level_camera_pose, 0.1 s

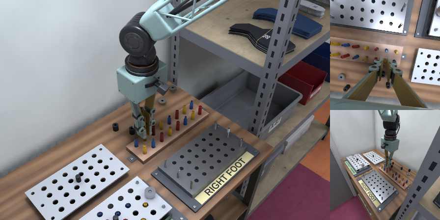R -54 773 751, 0 100 0, -72 0 -70, 10. Base. Camera 1688, 1 68 74, 100 -1 0
R487693438500600500428500430010 B500500500

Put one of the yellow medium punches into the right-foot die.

R488686437500600500428500430007
